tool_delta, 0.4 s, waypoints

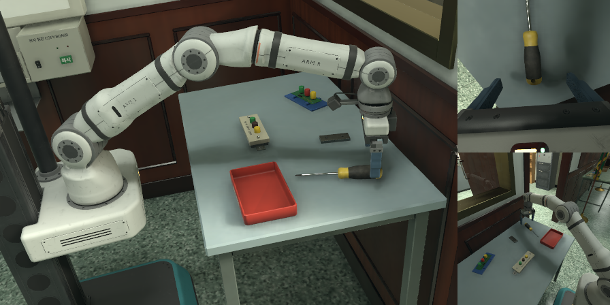R 265 592 905, 2 100 7, 16 -7 99, 110. Base. Camera 1414, -6 51 86, 99 12 0

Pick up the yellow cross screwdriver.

R499501523500500501460
